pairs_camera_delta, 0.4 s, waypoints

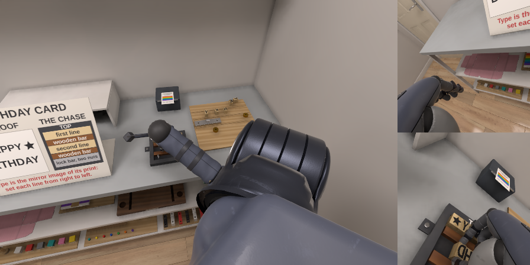R -151 53 782, 0 67 74, -18 -73 66, 11, tips 15 28 124, 15 64 125, 7 45 63, -10 42 56, -22 42 51. L -600 368 414, 0 67 75, 87 37 -33, 96, tips 15 12 123, 21 -106 124, 4 -106 125, -13 -107 122, -28 -104 102. Base. Head -60 48. Camera 653, 0 -67 -75

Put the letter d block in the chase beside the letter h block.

R: position x=+1 y=+1 z=+1 rotation rx=-0.1 ry=+0.1 rz=+0.0 grip=+1 thumb thumb_x=+0 thumb_y=-1 thumb_z=+0 index index_x=+0 index_y=+2 index_z=+0 middle middle_x=+0 middle_y=+0 middle_z=+0 ring ring_x=+0 ring_y=+0 ring_z=+1 little little_x=+0 little_y=+0 little_z=+0 | L: position x=+0 y=+0 z=+0 | base forward=+0 left=+0 turn_left=+0.0 | head pan=+0.1 tilt=+0.0
